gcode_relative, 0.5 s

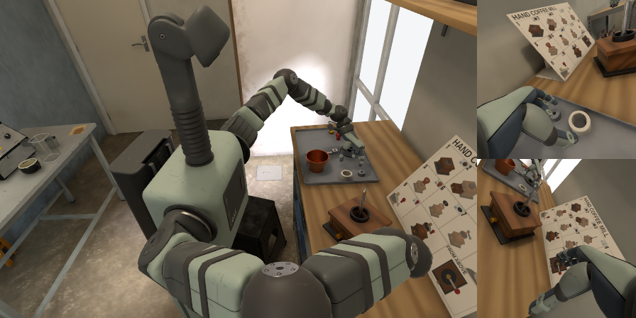R 521 -39 174, 1 0 -100, 55 83 1, 81, tips 13 -10 103, 18 89 104, 3 90 105, -11 90 102. L 440 479 68, -14 -45 -88, -95 30 0, 40, tips 12 -3 104, 12 -76 105, 5 -37 63, -8 -34 56. Base. Camera 328 -438 780, -30 74 -61, 95 29 -12

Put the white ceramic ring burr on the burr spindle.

T1 G91 G1 X0.1 Y-0.2 Z-0.1
T2 G91 G1 X-3.5 Y-6.0 Z-13.5
